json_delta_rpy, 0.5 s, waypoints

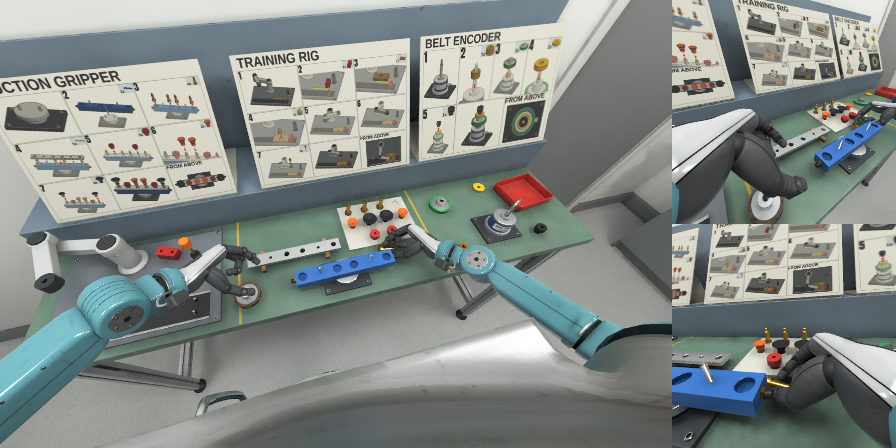R 409 -241 16, 19 72 -67, 98 -15 12, 6, tips 15 32 125, 16 62 126, 6 44 75. L 370 98 112, -15 -65 -74, -98 22 0, 34, tips 15 -13 125, 16 -81 126, 6 -43 74. Base. Head -14 54. Camera 106 -18 615, 56 -14 -81, -25 -97 0

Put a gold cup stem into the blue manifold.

{"right": {"position": {"x": -0.1, "y": 0.3, "z": 0.0}, "grip": 0.00, "thumb": {"thumb_x": 0.0, "thumb_y": 5.5, "thumb_z": 0.0}, "index": {"index_x": 0.0, "index_y": -6.0, "index_z": 0.0}, "middle": {"middle_x": 0.0, "middle_y": -0.1, "middle_z": -0.1}}, "left": {"position": {"x": 0.9, "y": -0.3, "z": -0.5}, "grip": 0.37, "thumb": {"thumb_x": 0.2, "thumb_y": 1.2, "thumb_z": -0.1}, "middle": {"middle_x": 0.0, "middle_y": 0.0, "middle_z": 0.1}}, "base": {"forward": -0.6, "left": 0.3, "turn_left": 0.0}, "head": {"pan": -0.5, "tilt": -0.3}}
